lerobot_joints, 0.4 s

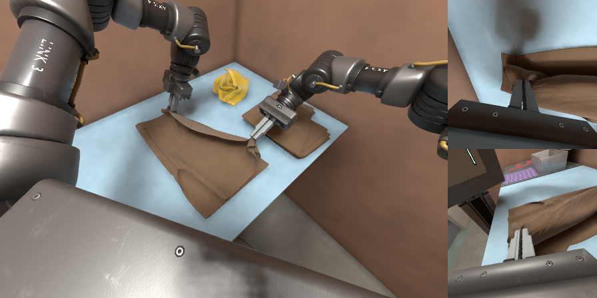R joints 97 8 -113 71 -42 76 -148, 461 24 967, -76 49 -43, 55 84 0, 3. L joints 117 19 -140 84 -80 30 109, 540 361 932, -23 34 -91, -54 -82 -17, 4. Torso joints 664. Base. Head 17 54. Camera 120 21 1350, 56 17 -81, 30 -96 0
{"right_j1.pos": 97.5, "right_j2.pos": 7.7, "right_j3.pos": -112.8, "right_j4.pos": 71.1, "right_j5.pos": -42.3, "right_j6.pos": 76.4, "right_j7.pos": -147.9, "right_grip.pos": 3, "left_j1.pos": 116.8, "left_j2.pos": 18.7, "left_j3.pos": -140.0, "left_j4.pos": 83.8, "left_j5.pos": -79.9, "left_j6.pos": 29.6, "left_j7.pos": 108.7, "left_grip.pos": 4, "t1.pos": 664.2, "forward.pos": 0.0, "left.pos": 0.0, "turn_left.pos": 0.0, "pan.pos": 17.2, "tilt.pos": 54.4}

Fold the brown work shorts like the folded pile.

{"right_j1.pos": 92.6, "right_j2.pos": 5.5, "right_j3.pos": -118.3, "right_j4.pos": 63.5, "right_j5.pos": -37.7, "right_j6.pos": 82.5, "right_j7.pos": -151.0, "right_grip.pos": 1, "left_j1.pos": 111.7, "left_j2.pos": 13.4, "left_j3.pos": -142.9, "left_j4.pos": 75.9, "left_j5.pos": -81.8, "left_j6.pos": 32.3, "left_j7.pos": 105.2, "left_grip.pos": 2, "t1.pos": 664.2, "forward.pos": 0.0, "left.pos": 0.0, "turn_left.pos": 0.0, "pan.pos": 17.3, "tilt.pos": 54.3}
